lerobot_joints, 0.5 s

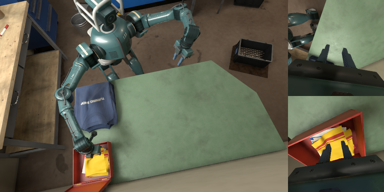R joints 106 53 -116 49 100 -77 33, 569 -547 877, 14 -12 -98, 63 78 -1, 32. L joints 116 42 -90 80 120 -102 -55, 483 198 1064, -5 -27 -96, 99 -17 -1, 40. Torso joints 275. Base. Camera 824 -266 1843, -34 18 -92, 63 77 -8
{"right_j1.pos": 105.9, "right_j2.pos": 53.4, "right_j3.pos": -116.3, "right_j4.pos": 49.4, "right_j5.pos": 99.7, "right_j6.pos": -77.3, "right_j7.pos": 32.9, "right_grip.pos": 29, "left_j1.pos": 115.9, "left_j2.pos": 42.0, "left_j3.pos": -90.1, "left_j4.pos": 79.8, "left_j5.pos": 120.5, "left_j6.pos": -101.7, "left_j7.pos": -55.0, "left_grip.pos": 36, "t1.pos": 274.8, "forward.pos": 0.0, "left.pos": 0.0, "turn_left.pos": 0.0}

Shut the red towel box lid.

{"right_j1.pos": 110.3, "right_j2.pos": 49.1, "right_j3.pos": -115.6, "right_j4.pos": 34.4, "right_j5.pos": 103.7, "right_j6.pos": -88.2, "right_j7.pos": 12.7, "right_grip.pos": 47, "left_j1.pos": 115.8, "left_j2.pos": 42.0, "left_j3.pos": -90.2, "left_j4.pos": 79.9, "left_j5.pos": 120.4, "left_j6.pos": -101.6, "left_j7.pos": -55.0, "left_grip.pos": 36, "t1.pos": 275.2, "forward.pos": 0.0, "left.pos": 0.2, "turn_left.pos": 0.0}
